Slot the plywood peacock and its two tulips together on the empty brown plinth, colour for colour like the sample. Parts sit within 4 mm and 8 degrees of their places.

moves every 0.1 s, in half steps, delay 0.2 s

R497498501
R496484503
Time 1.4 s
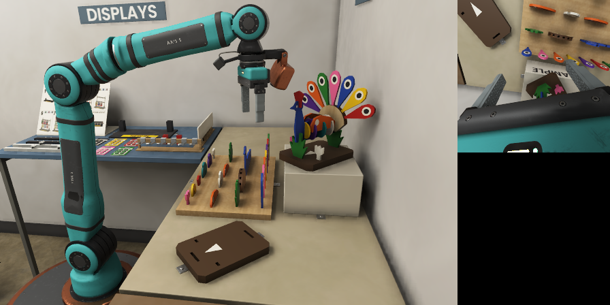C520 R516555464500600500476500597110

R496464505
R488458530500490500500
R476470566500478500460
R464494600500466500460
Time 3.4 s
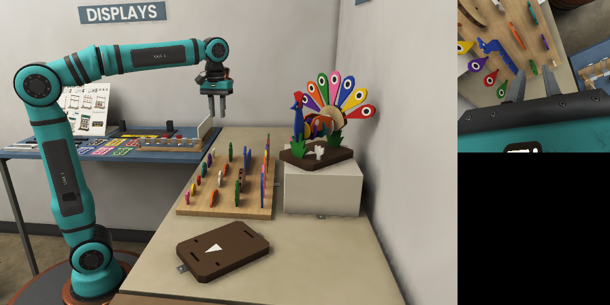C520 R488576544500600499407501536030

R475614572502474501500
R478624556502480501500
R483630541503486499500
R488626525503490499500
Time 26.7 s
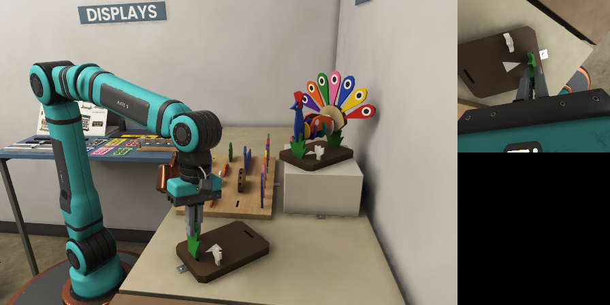C520 R478607405491599490416487447006

hold
R499502502
R499504502
R501506503
R502506505
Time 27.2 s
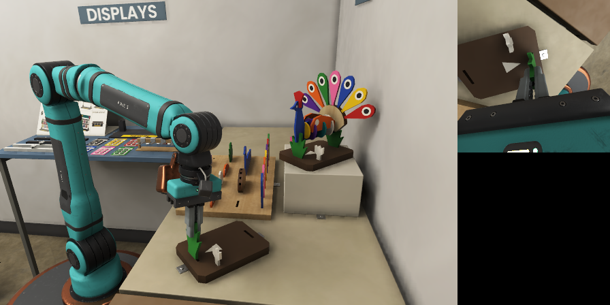C520 R478607405491599490416487447006

R502504505
R502504505501500498500
R496504500510500489500
R489506495520500481500
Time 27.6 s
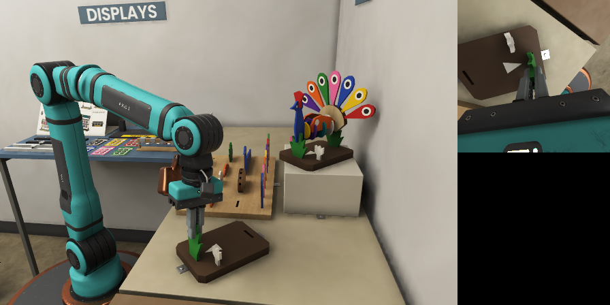C520 R479608405491599490416487447006

R489508495520500481500
R491508496
R496510500
R497508501
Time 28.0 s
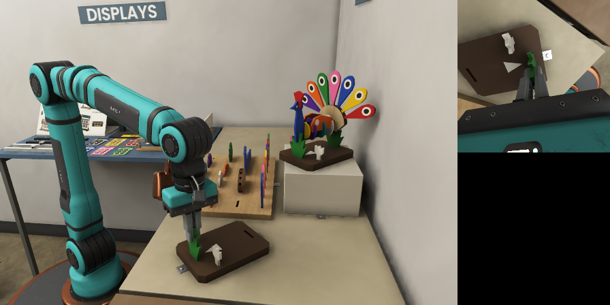C520 R478610404500600500416500446006

R497506501
hold
hold
R497500501500500500517
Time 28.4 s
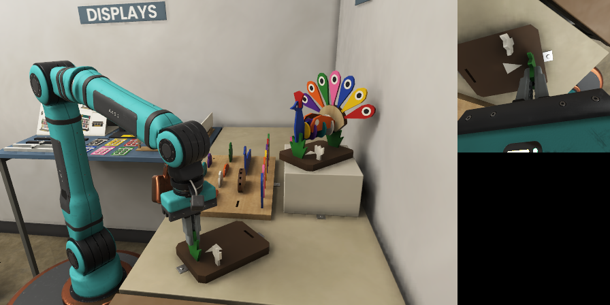C520 R478611404500600500416500446006

hold
hold
hold
R499492502
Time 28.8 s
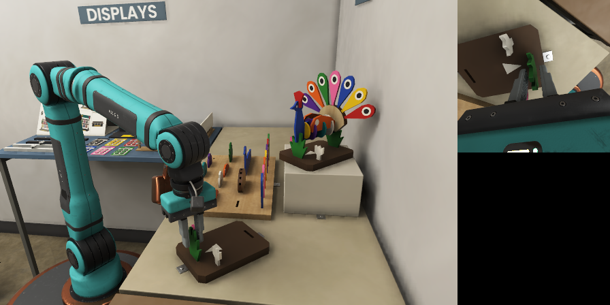C520 R478612404500600500416501446023

R499474502
R498450504
R498418510498502499500
R500400524500504500500
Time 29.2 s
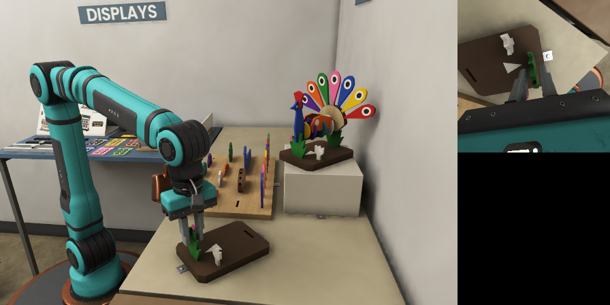C520 R478609404500600500416500446023

R506414558500508500500
R513446595500512500508
R515476622500516500500
R518490635500518500500
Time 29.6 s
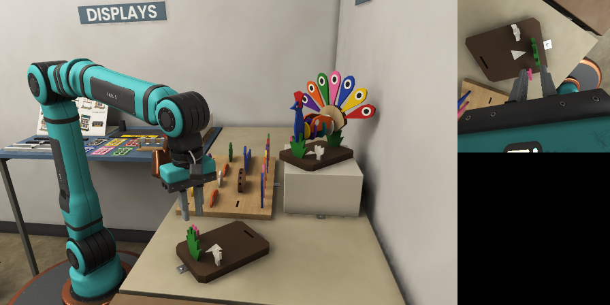C520 R479595412500600500414500450030

R517496638500520500500
R519500639500520500500
R519500639501520498500
R519500639503520499500
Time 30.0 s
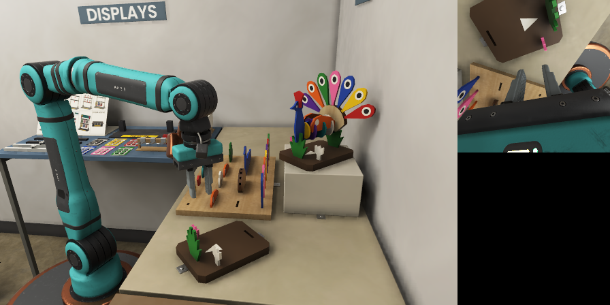C520 R483594437500600499408499461031

R519500639503518499500
R519500639503518499500
R519500639501518498500
R518500641501520498500
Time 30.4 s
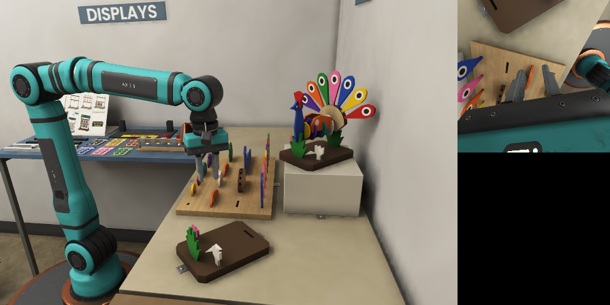C520 R486594460500600499404500471031

R519502639503520499500
R520502640503520499500
R520500640503520499500
R520500640503518499500
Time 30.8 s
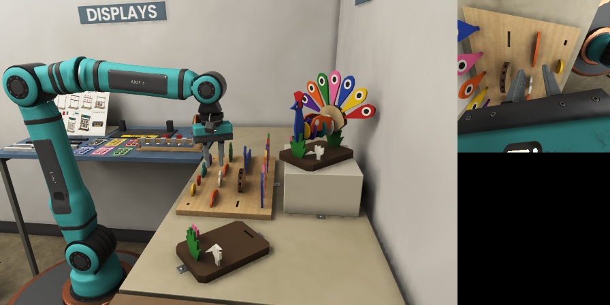C520 R489595480500600499402500481031

R519500639503518499500
R519502639503518499500
R520502640502520501500
R520500640502520501500
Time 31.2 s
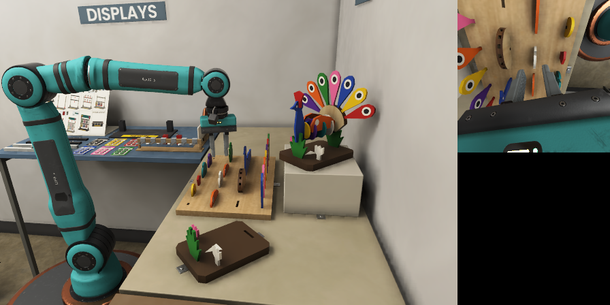C520 R492595503500600499400500491031

R520500640503520499500
R519500639503520499500
R519500639501520498500
R519506637500518500500
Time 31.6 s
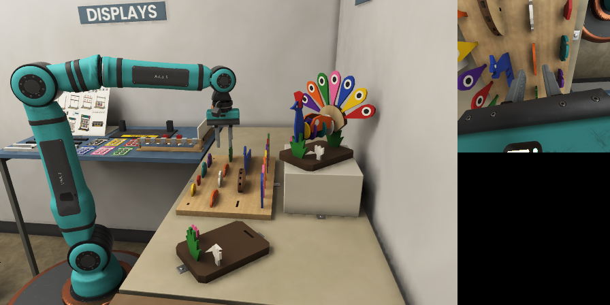C520 R495595525500600499400500503031

R519526628502518501500
R517548614503516499500
R511572580
R506582547
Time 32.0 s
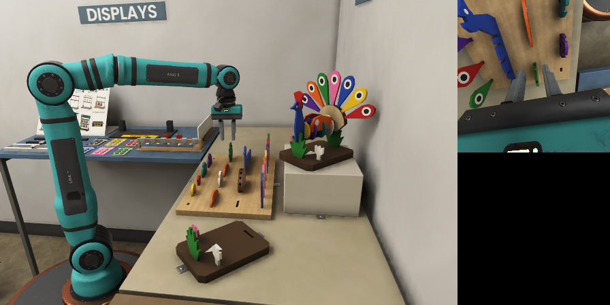C520 R499598547500600499401500513031

R502570519
R501548507
R500526500
hold
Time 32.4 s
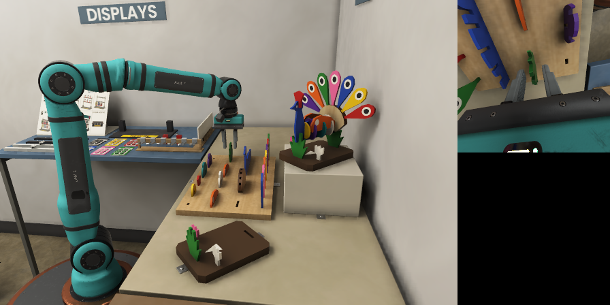C520 R500610553500600500401501516031

hold
hold
hold
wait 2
R499498497
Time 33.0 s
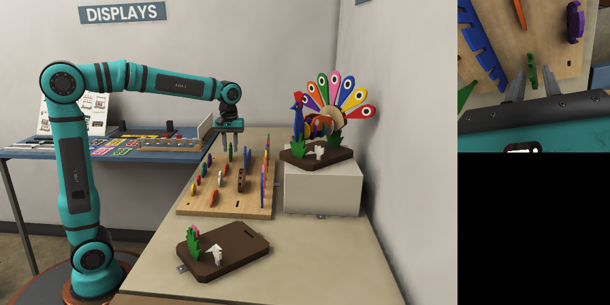C520 R500612553501600500401501516031

hold
hold
hold
R498498499500502500470
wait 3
R498494499
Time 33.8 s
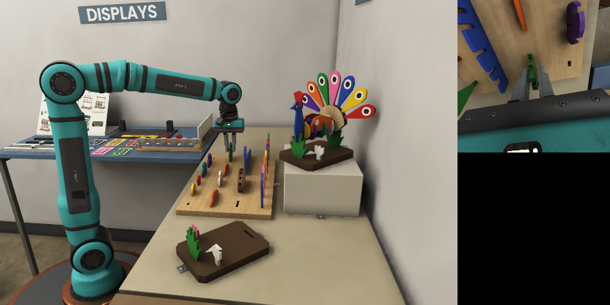C520 R500612553501600500401501516005

R496474498
R497448496
R498414490500498500500
R499390478500496500500
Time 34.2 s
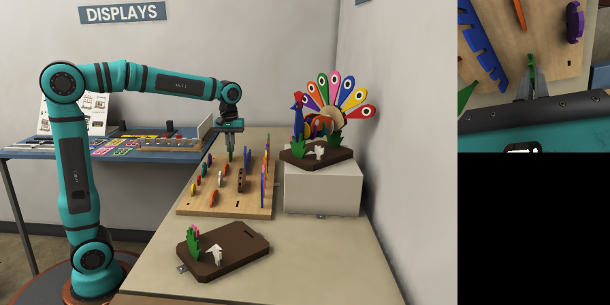C520 R500610553500600500401500516006

R504388449499490502500
R506402417498486504500
R509434387498482504500
R510462370498480504500
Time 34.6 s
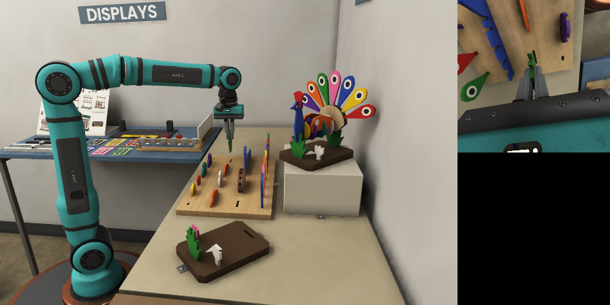C520 R500594548500600500401500513006

R511484359496478503500
R513494356496476505500
R513498356496476505500
R513500356496476505500
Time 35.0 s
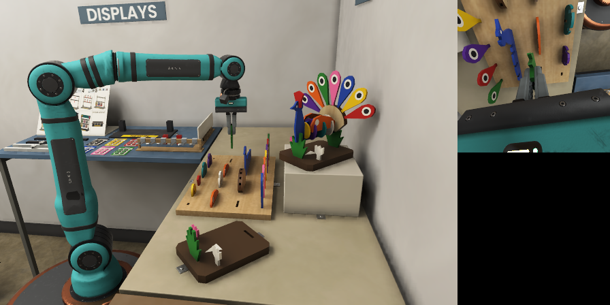C520 R503587524498600499400498499006

R511500355496476503500
R511500355496476503500
R511500355496476505500
R513500356496476505500
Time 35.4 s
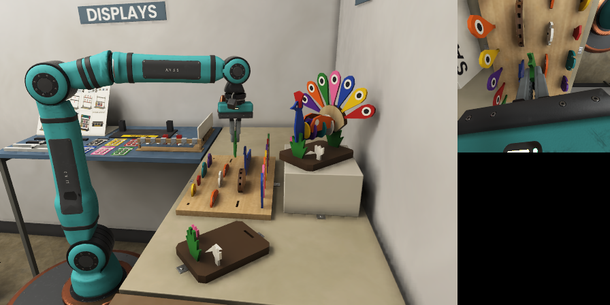C520 R505587503496600498401496487006

R513500356496476505500
R513500356496476505500
R511500355496476505500
R511500355496476505500
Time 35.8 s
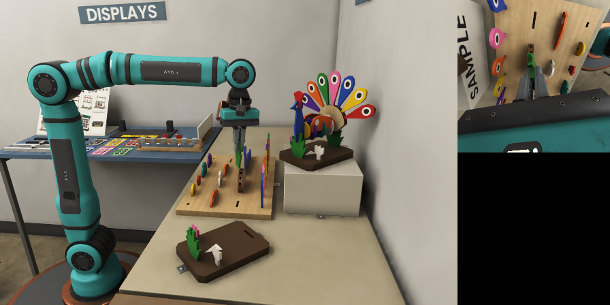C520 R507587480494600496404493474006

R513500356496476503500
R513500356496476503500
R513506356496476505500
R511518359496478505500
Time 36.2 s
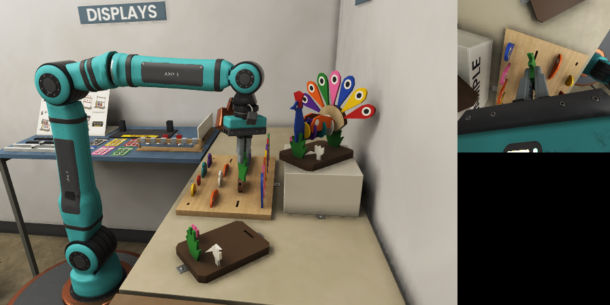C520 R510587456492600494408491461006

R507546373496480505500
R502572393496484503500
R496586423
R494584453497494501500
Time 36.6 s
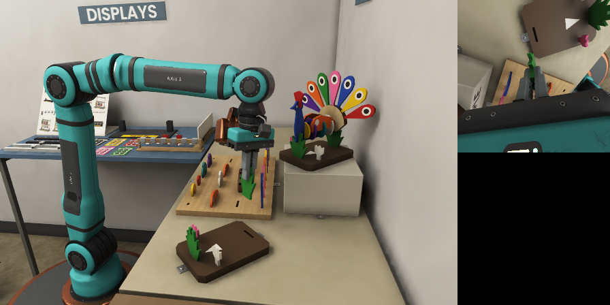C520 R512593431491599492415488449006

R493566477
R494542490
R495522497
R497508501
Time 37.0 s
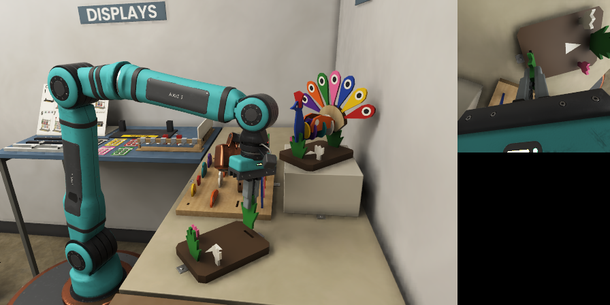C520 R511605425490599490416487447006

hold
hold
hold
hold
R496496503
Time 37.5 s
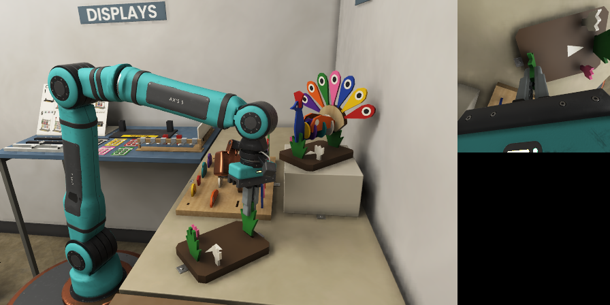C520 R511607425490599490416487447006

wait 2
R498500504
R498504504
R500506504
R500506504
R502504505
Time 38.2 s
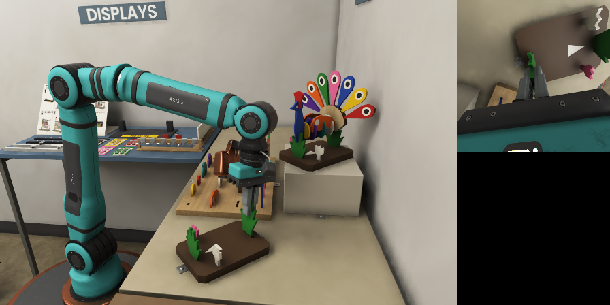C520 R511607425490599490416487447006

R502504505502500496500
R496504500511500490500
R489506495520500481500
R488506492517500482500
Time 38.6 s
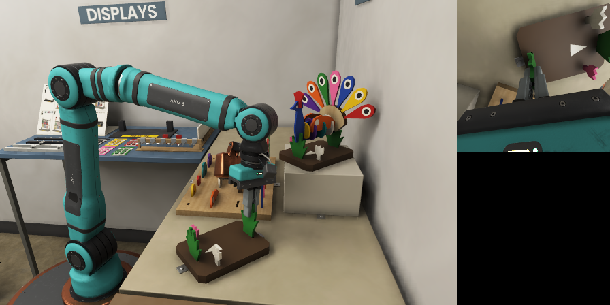C520 R512609426491599491416488447006

R491510496
R496512500504500497500
R497510501
R497506501
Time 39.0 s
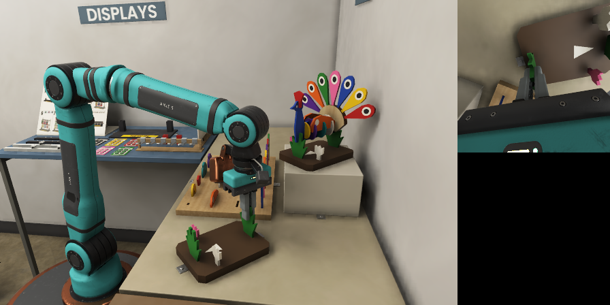C520 R510610425500600500416500446006

hold
hold
hold
R497498501500500500517
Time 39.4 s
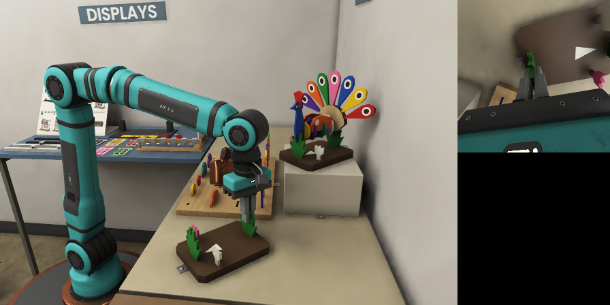C520 R510611425500600500416500446006

hold
hold
hold
R497484501
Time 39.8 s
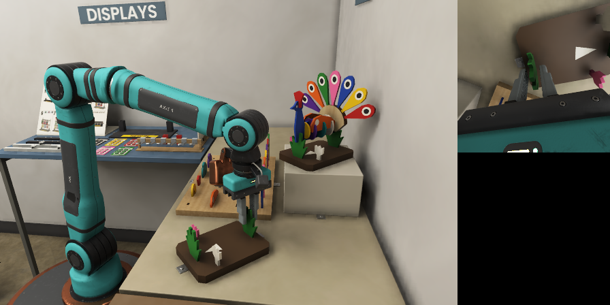C520 R510611425500600500416500446023

R497460501
R497428505
R499394511500502500500
R499386535500506500500
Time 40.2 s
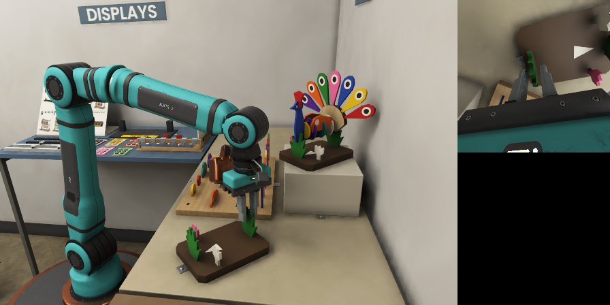C520 R510606425500600500416500446023

R503400570500514500500
R503430607500520500508
R505460631500524500500
R506482642500526500500
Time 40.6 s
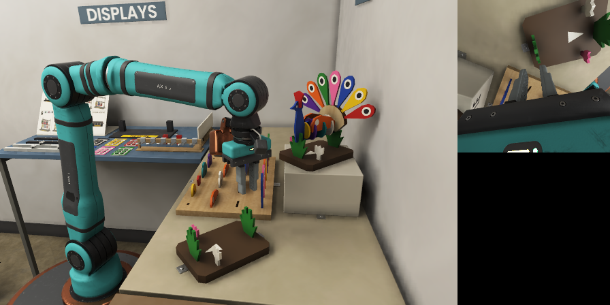C520 R511590434500600500412500452028

R506492647500526500500
R505494648501526498500
R505494648501526498500
R505494648503528499500
